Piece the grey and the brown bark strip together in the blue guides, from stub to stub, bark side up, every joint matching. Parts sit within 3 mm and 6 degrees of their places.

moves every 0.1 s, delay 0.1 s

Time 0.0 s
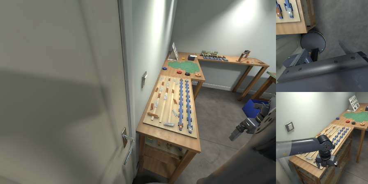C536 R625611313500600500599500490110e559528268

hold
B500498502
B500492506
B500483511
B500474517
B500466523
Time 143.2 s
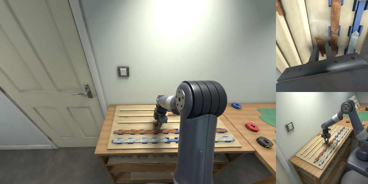C536 R540653365501600500524500403022e541539304

R545495489500507500500
R556499486500509500500
R559502485500510500500
R557503485500510499500
R546504487500508499500
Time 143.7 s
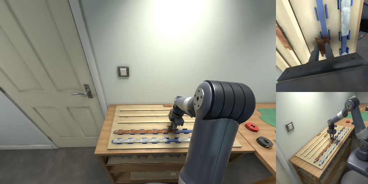C536 R566652359500600500509500400022e551537299

R534505491500506499500
R521504494
R512502497500501500500
R504501498500501500500
hold
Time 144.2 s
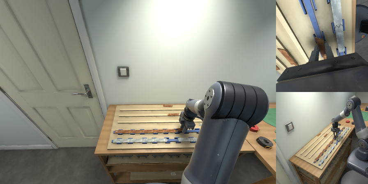C536 R580654355500600500502500400022e558538299

hold
hold
R500502500
R499505500500500501500
R499506500
R500504500
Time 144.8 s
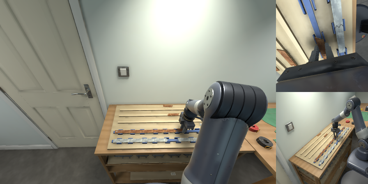C536 R580655355500600500501500400022e559538300

R500503499
R500503499
R499502499
R498501499
R498501499
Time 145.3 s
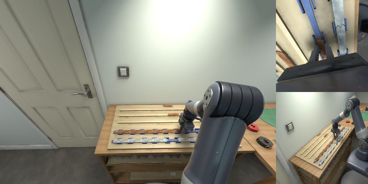C536 R579657355500600500501500400022e559539301

hold
R500502500
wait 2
R500502500500500500510
R500502500500500500508
hold
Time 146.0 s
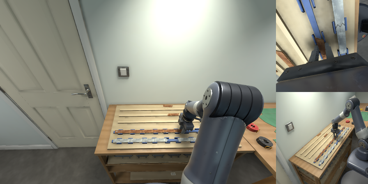C536 R579658356500600500501500400023e559539301

R500499499
R500499499
hold
hold
hold
R500495499
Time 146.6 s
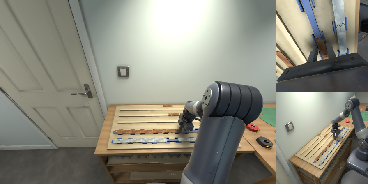C536 R579658355500600500501500400030e559539301

R500491500
R500487502
R499486506
R498488515
R497492526
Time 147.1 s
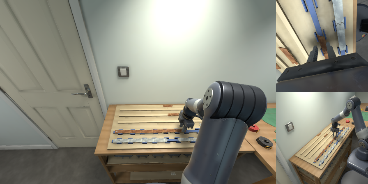C536 R579653358500600500501500400030e558538299

R496497538
R495499548
R495500552
R495500548500499500500
R496500540
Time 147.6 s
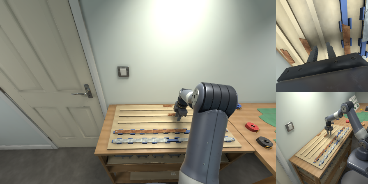C536 R576651381500600499501499400030e558546311

R497499529
R498499517
R499499508
R500499503
hold
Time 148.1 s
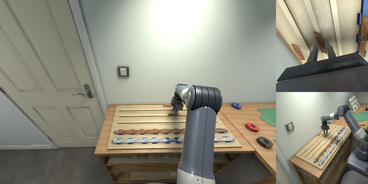C536 R575651393500600499502499400030e558554320

hold
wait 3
R500499498
hold
hold
hold
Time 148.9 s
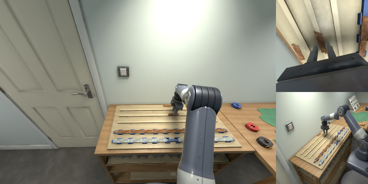C536 R575651393500600499502499400030e558554321

R499503499
R499507499
R500510499
R500511499
R500510499
R500507499
